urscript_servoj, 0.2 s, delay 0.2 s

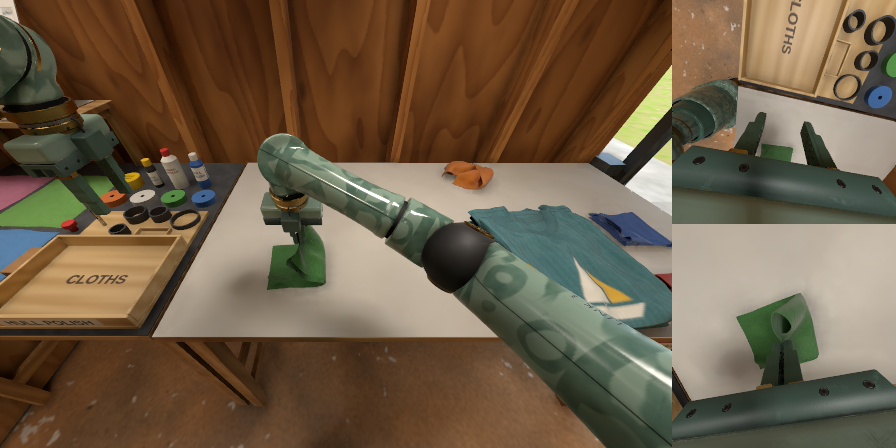R joints 82 -10 -64 63 98 -128 -71, 550 82 920, 14 0 -99, -1 -100 0, 3. L joints 104 60 -72 89 148 -143 -4, 515 391 1059, 1 0 -100, 100 0 1, 49. Torso joints 266. Base. Head 0 43. Camera 179 0 1306, 73 0 -68, 0 -100 0
servoj([1.4373, -0.1749, -1.1215, 1.1038, 1.7133, -2.2361, -1.2337]) # right
rq_move(248) # right
servoj([1.8183, 1.0478, -1.2618, 1.5574, 2.5797, -2.5032, -0.0669]) # left
rq_move(141) # left
set_torso([0.266])
set_base([0.000, 0.000, 0.0000])
set_head([-0.0007, 0.7484])

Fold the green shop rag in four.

servoj([1.4069, -0.2892, -1.1565, 0.9692, 1.5326, -2.0783, -1.3256]) # right
rq_move(243) # right
set_base([0.000, 0.000, -0.0002])
